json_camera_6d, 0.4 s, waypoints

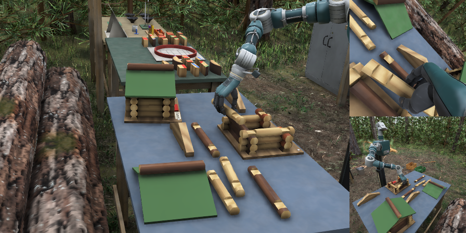R 223 -27 1677, 11 88 47, -90 29 -33, 28, tips 16 24 125, 21 67 126, 4 67 126, -13 67 122, -28 62 109. Base. Camera 789, 4 -91 -41
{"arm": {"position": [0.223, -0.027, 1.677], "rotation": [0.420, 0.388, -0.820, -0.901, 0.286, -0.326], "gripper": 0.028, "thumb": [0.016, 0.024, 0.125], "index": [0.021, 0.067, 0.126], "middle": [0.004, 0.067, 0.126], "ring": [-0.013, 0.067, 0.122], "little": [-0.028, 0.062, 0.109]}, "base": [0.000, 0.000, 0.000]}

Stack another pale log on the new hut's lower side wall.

{"arm": {"position": [0.261, -0.048, 1.705], "rotation": [0.771, 0.292, -0.566, -0.634, 0.437, -0.638], "gripper": 0.013, "thumb": [0.015, 0.047, 0.119], "index": [0.020, 0.051, 0.122], "middle": [0.004, 0.061, 0.124], "ring": [-0.013, 0.064, 0.121], "little": [-0.028, 0.062, 0.109]}, "base": [0.000, 0.000, 0.000]}
